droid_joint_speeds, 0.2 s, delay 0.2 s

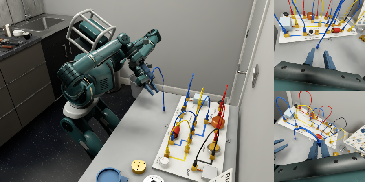R joints 149 39 -102 110 -82 86 28, 443 -148 306, 70 -6 -71, 44 -75 49, 12. L joints 119 30 -104 135 -129 67 95, 421 5 106, 74 -36 -58, -43 -90 0, 30. Torso joints 279. Base. Camera 747 -1079 844, -31 78 -54, 93 36 -2

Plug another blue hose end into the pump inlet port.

[0.06, -0.02, 0.06, -0.08, -0.01, 0.02, 0.07, 1.00, -0.03, -0.10, 0.02, 0.02, -0.03, 0.08, 0.10, 0.73, 0.000, 0.000, 0.000, 0.00]
